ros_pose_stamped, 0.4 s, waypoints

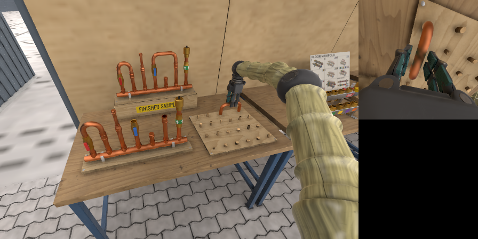R 967 -589 82, 1 1 -100, -100 -3 -1, 39. Base. Head -14 37. Camera 135 -22 650, 78 -19 -60, -24 -97 0
pose: {position: {x: 0.9671, y: -0.5887, z: 0.0817}, orientation: {x: -0.719, y: 0.695, z: 0.000, w: 0.004}}
gripper: {position: 0.0392}
base: {forward: 0.0000, left: 0.0000, turn_left: 0.000}
head: {pan: -0.243, tilt: 0.644}

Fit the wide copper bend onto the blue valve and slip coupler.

pose: {position: {x: 0.9667, y: -0.5881, z: 0.0753}, orientation: {x: -0.719, y: 0.695, z: -0.001, w: 0.005}}
head: {pan: -0.242, tilt: 0.645}
